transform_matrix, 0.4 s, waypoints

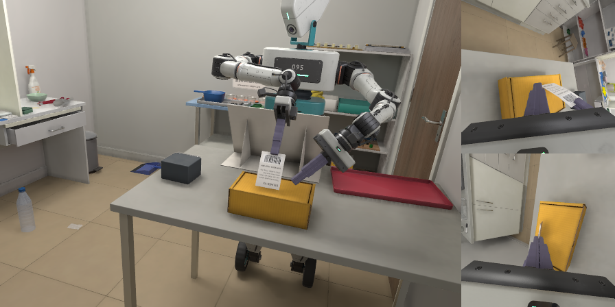R 633 1 198, 59 -2 -81, -81 2 -59, 0. L 692 81 138, 28 -67 -69, -2 -72 69, 0. Base. Camera 1628 119 531, -91 -24 -33, -28 96 6
right matrix: -0.029 -0.805 0.592 0.633 -1.000 0.023 -0.018 0.001 0.001 -0.592 -0.806 0.198; gripper: 0.000
left matrix: 0.961 -0.019 0.276 0.692 0.179 -0.719 -0.672 0.081 0.211 0.695 -0.687 0.138; gripper: 0.000
base: 0.000 0.000 0.000

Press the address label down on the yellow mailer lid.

right matrix: -0.029 -0.805 0.592 0.633 -1.000 0.023 -0.018 0.000 0.001 -0.593 -0.805 0.171
